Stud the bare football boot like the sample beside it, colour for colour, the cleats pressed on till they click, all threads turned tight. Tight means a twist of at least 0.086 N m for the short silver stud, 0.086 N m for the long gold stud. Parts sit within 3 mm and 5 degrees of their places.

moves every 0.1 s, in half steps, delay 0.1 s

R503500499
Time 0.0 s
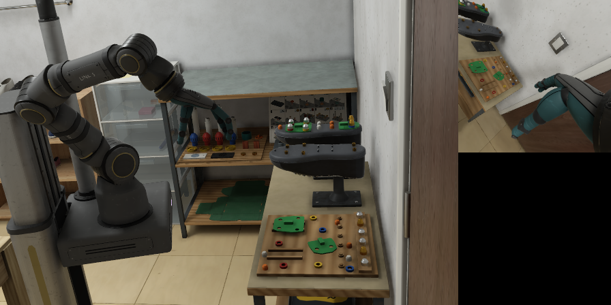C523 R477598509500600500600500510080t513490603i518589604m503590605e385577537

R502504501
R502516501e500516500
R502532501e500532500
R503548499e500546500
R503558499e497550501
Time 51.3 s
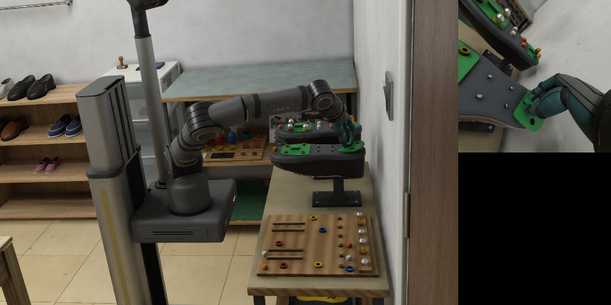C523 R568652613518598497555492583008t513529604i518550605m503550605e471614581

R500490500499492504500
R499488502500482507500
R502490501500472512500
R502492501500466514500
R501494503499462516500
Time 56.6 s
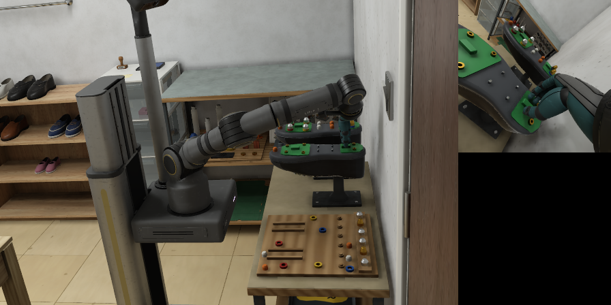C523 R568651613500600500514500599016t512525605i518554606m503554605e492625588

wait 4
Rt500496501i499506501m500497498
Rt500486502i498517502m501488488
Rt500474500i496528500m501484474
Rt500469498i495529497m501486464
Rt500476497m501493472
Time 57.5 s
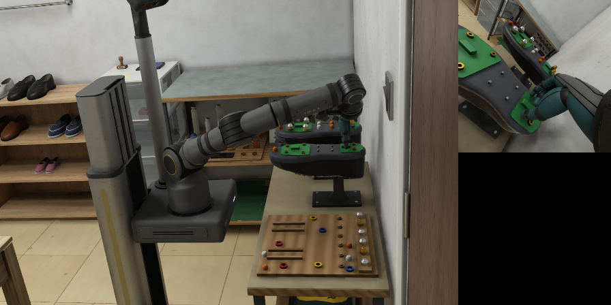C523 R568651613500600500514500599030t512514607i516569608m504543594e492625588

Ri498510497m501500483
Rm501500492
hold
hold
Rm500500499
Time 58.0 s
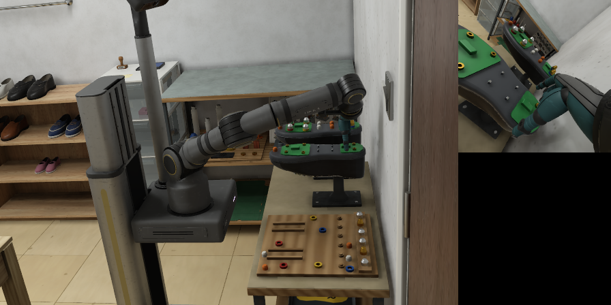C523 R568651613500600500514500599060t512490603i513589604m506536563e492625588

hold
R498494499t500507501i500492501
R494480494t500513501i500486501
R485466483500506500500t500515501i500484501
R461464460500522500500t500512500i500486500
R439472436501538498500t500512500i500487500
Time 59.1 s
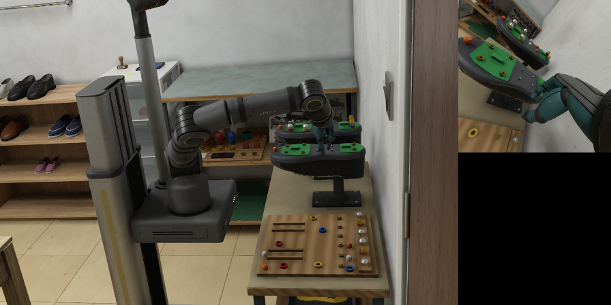C523 R547650592500600500558500581016t512520605i513559605m505536562e457613577

R416550412499560502500t501503499i501491499m500500497
R416552412499560502500t500501500i499500500m499500500
R417552415500560500500t500506499i500497499m500500499
R417552415500560500500t500501500i499503500m500500502
R417552415500560500500
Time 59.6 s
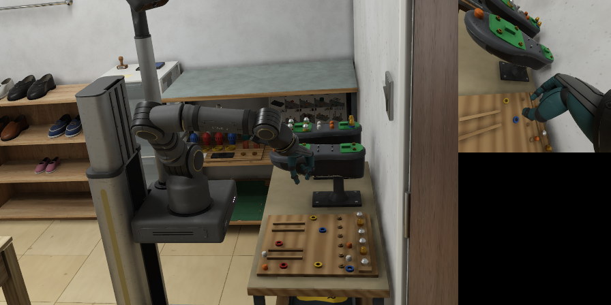C523 R528662572501600500589500546009t513524604i513554605m505536561e432609582

R418552413499558502500i500502501
R418554413501558503500
R418554413501560503500
R420554417500558500500
R430556428500550500500
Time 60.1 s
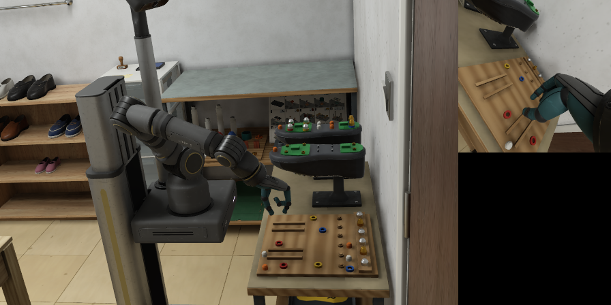C523 R509674553500600501600500501011t513522604i513557606m505536562e420608591

R444558442499538502500
R466552464499522502500
R483540479
R495524492
hold
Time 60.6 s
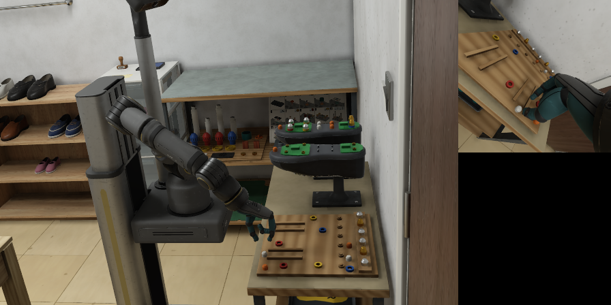C523 R501684545500600500599500484011t513522604i513557606m505536562e419608592

R502504501
hold
hold
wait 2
R503508499
R504520498
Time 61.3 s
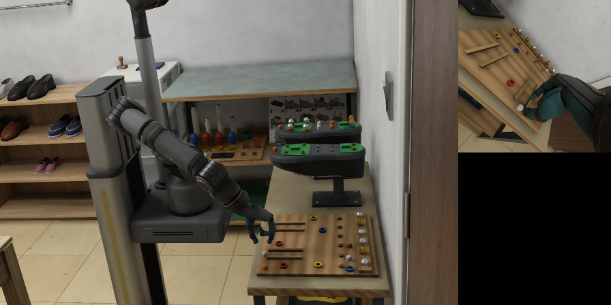C523 R501685545500600500599500484011t513522604i513557606m505536562e419609591

R504530498
R501534498
R501532498
R500528500
R503520499
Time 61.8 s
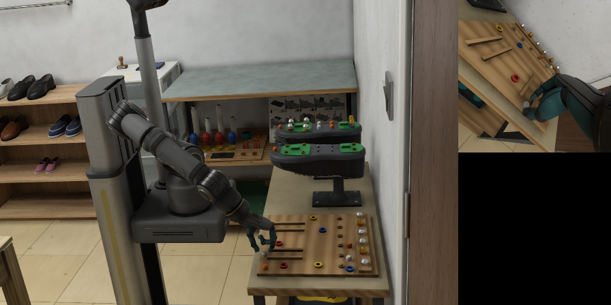C523 R502692544500600500599500484011t513522604i513557606m505536562e420611588

R502514501
hold
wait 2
Rt500504500i500494500
hold
Ri500494500
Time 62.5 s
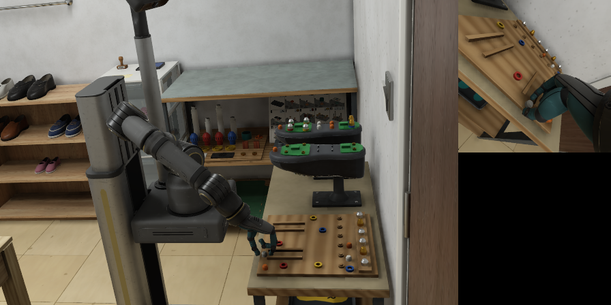C523 R502694544500600500599500484010t513524604i513556606m505536562e420611587

Rt500504500i501492499
Ri501492499
Rt500503500i501492499
Rt500501500i501495499
Rt501506498i502491497m500500498
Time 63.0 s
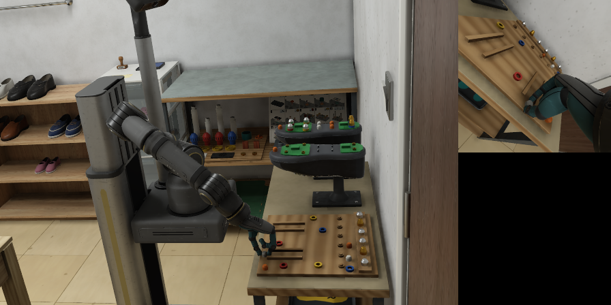C523 R502693544500600500599500484004t513527605i513551606m505536562e420611587

Rt501511496i502487495m500500497
Rt501512496
Rt501513496i502487495m500500497
Rm500500497
hold
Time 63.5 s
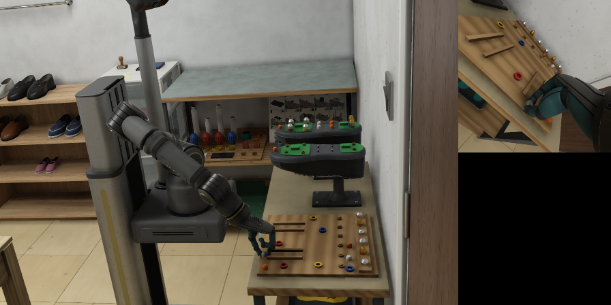C523 R502694544500600500599500484002t513528604i513548606m505537559e420611587

Rm500500497
hold
hold
R501496498m500500498
R500490500
R504474505
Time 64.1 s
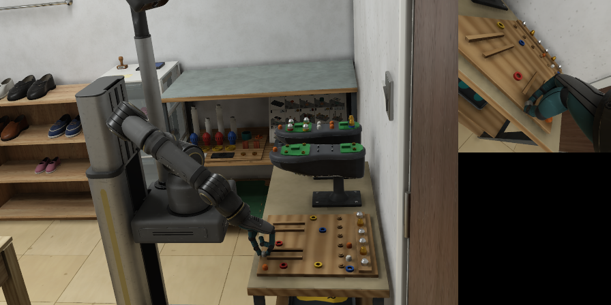C523 R502693544500600500599500484002t513528604i513548605m506537555e420611587

R510456514m500501498
R523440534
R538430556t501506498
R551428576t501506498
R547440571t500499502i500501502m500499509
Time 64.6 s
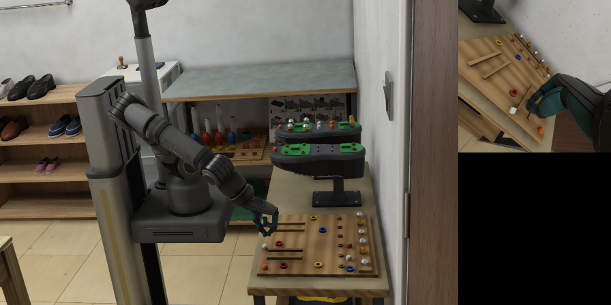C523 R507680553500600500599500484000t513533603i514542603m506538553e422604596

R530466546t500500502
Rt500501501i500500501
Rt500504500
Rt500504499i500497499
Rt501508497i501492497m500500499
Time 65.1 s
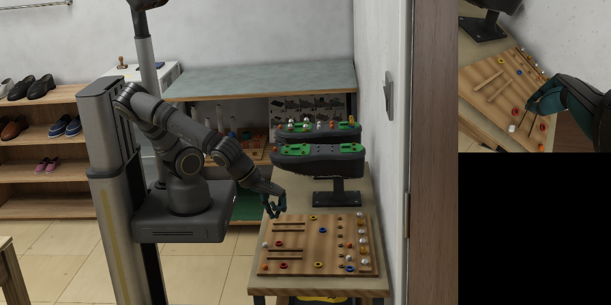C523 R511676559500600500599500484000t513534605i514543605m506537562e423602600

Rt500504499i500495499m500500497
hold
Rm500500497
Rt501504499m500500498
Rt501505498i501495498e511490512
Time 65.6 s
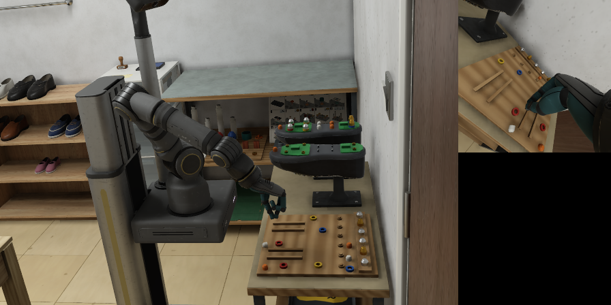C523 R511676559500600500599500484000t512534605i514543605m506537558e423602600

R502500501e529478526
Re543470537
Ri501496499e548470541
Rt501504499e552472541
Ri501496499e554476542
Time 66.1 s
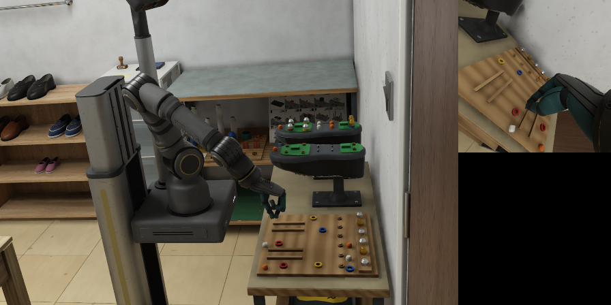C523 R511676559500600500599500484000t513534604i514543605m506537558e431596607

Re556478542
R494500498t500503499i500498499e542486535
R480502494500498500500t500497499i499504500m500500502
R468504494493486496500t500490500i498513501m500500504
R468504494482462488500t500489500i498516501m500500505
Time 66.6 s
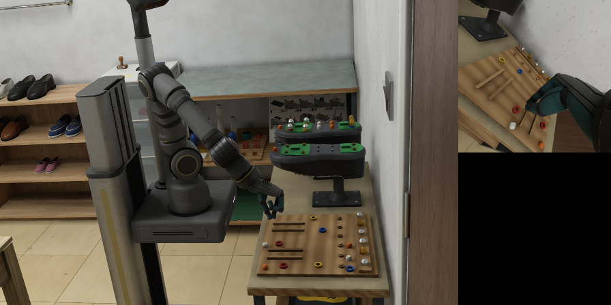C523 R508676558500600499599499486000t512530604i514544606m506537559e437594613

R473506497473440480500
R477506499468428476500
R478508500466424475500
R479508499465424477500e428554449
R481508497465424477500e443554451
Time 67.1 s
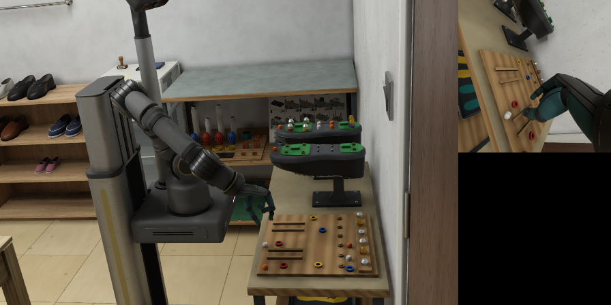C523 R503677557523595481591486540013t512522605i513557606m506537563e418603602

R479508496465424477500
R479508496466424475500
R479510496466426475500
R480510494465426477500
R481512492465426477500
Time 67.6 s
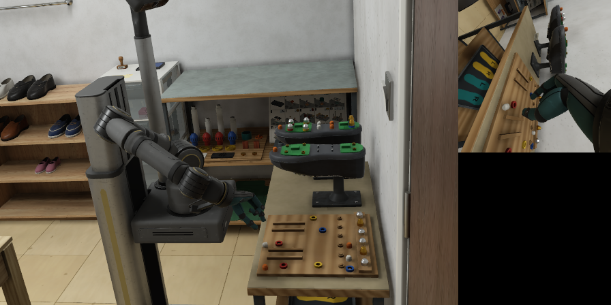C523 R499679556553582479550489586013t512521605i513557606m506537563e408617591

R481512492466424478500
R483514494466424478500
R484516495466428478500e498560456
R484520492469434478500e500560460
R486524493476448482500e502550468
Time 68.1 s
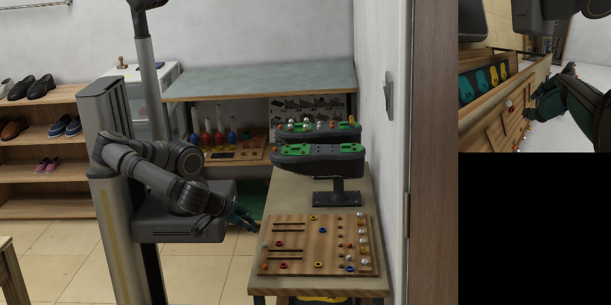C523 R495682555575567497494511599013t512521605i513557606m506537563e406631581

R489528495487468491500t500501500
R494526498
R498518499
hold
hold
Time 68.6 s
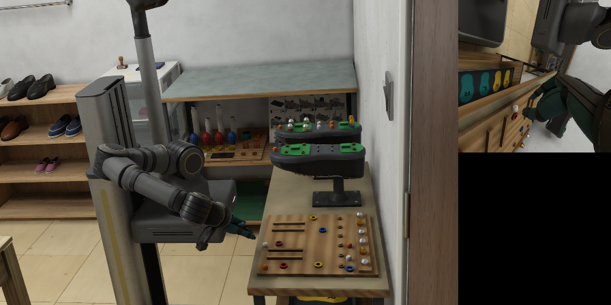C523 R494686555577563504481517597012t513522605i513557606m506537563e406635578

hold
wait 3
R510508499498502499500
R521516497
R531526496500504500500
R537530495
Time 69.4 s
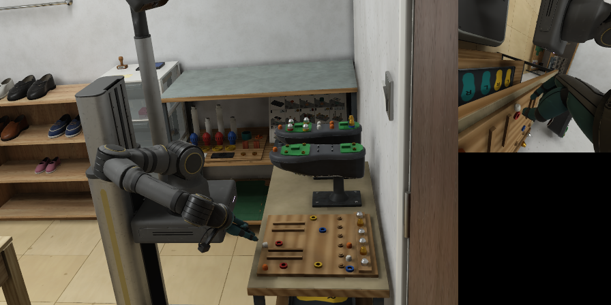C523 R496689555577563503482517597012t513522605i513557606m506537563e408636577

R533528497
R524522499
R514514500
R507508500
hold
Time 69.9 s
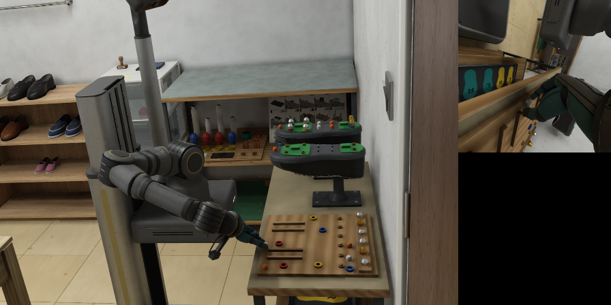C523 R501693554577563502483517597012t513522605i513557606m506537563e410639574

hold
Rt500503500i500495500
Rt500505500i500493500
R503502499t500505500i501492500
Rt500505500i501492499
Rt500505500i501492499
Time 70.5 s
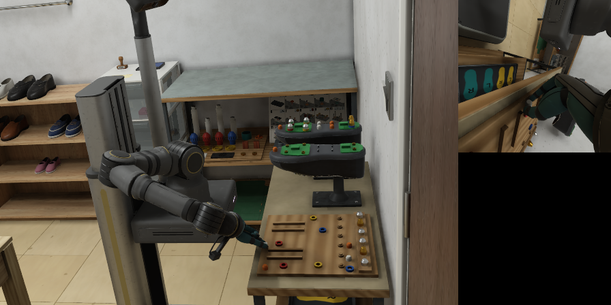C523 R501694554577563502483517597005t513526605i513551606m506537563e411639573

Rt500502499i501495498
Rt501506498i502491497m500500498
Ri501492497m500500497
Rt501507498
Ri501494498m500500497
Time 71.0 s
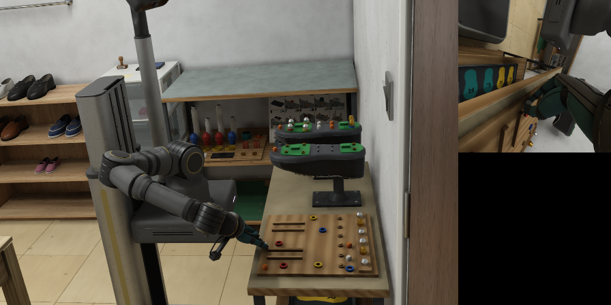C523 R501694554577563502483517597003t512527605i513548606m506537561e411639573

Rm500500497
hold
R500500500
Rt502506498m500500497
hold
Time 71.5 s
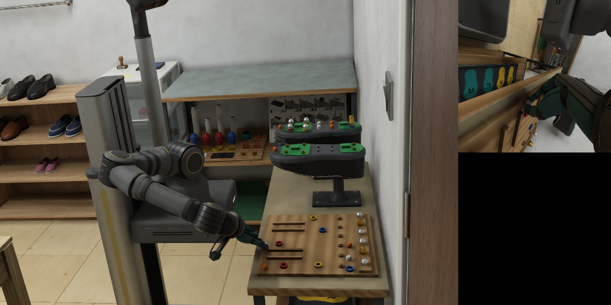C523 R501694554577563502483517597003t512527604i514548606m506537558e411639574

hold
R502496501
R503490499
R508476503501502503500
R514466504502506511500
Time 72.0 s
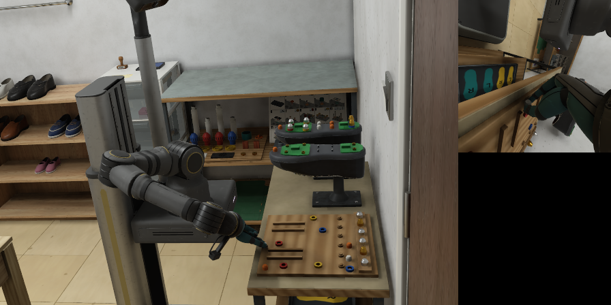C523 R501693554577563502483517597003t513527604i514548606m506537555e410639574

R521464509510516533500
R528470509519526555500
R532476509523534570500
R537482510526536574500
R538488511525536576500
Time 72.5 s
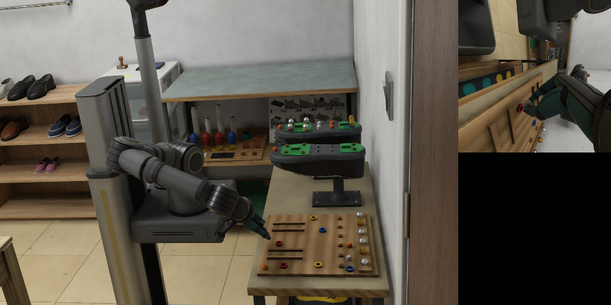C523 R505687555556583500494505600003t513527604i514548606m506537555e420628573

R539492509525536576500
R539496509525538576500e614488483
R539498506526538577500
R539502506524538577500
R539504506524536577500
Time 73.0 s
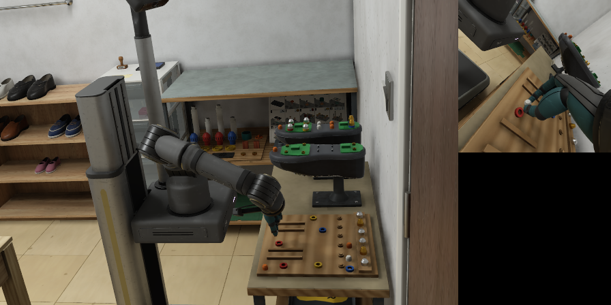C523 R512686558496599512528489595003t513527604i514548606m506537555e449624568

R538508508525536579500
R538510508525536576500
R537518510523534570500
R535524509519528558500
R526530507512518536500
